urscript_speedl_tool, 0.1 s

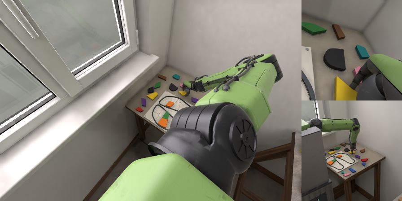R 250 693 547, 0 100 0, -20 0 98, 21, tips 15 21 124, 15 70 125, 7 43 69, -10 40 61. Base. Head -49 56. Camera 718, 0 82 57, 100 0 0

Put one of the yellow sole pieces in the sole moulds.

speedl(in_tool([0.000, -0.006, -0.101, 0.04, -0.02, 0.00]), a=5)
rq_move(239)
set_thumb([0.000, 0.000, 0.000])
set_index([0.000, 0.000, 0.000])
set_middle([0.000, 0.000, 0.000])
set_ring([0.000, 0.000, 0.000])
set_base([0.000, 0.000, 0.00])
set_head([0.00, 0.00])
